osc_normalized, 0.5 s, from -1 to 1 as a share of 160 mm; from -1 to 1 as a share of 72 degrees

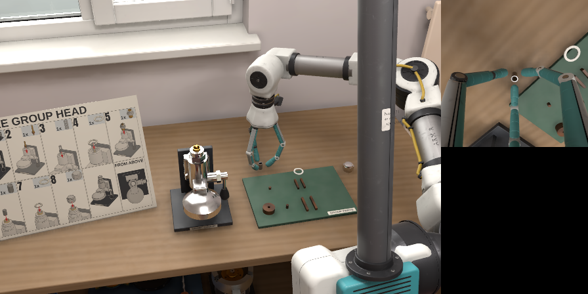R 677 -27 23, 0 0 -100, -99 -13 0, 28, tips 0 -21 199, 18 10 199, -18 10 200. Base. Camera -351 365 928, 76 -20 -61, -27 -96 -2

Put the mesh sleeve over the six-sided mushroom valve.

[-0.005, -0.002, -0.002, 0.000, 0.000, 0.000, 0.83, 0.000, 0.051, 0.000, -0.037, -0.020, -0.004, 0.041, -0.019, -0.001, 0.000, 0.000, 0.000]
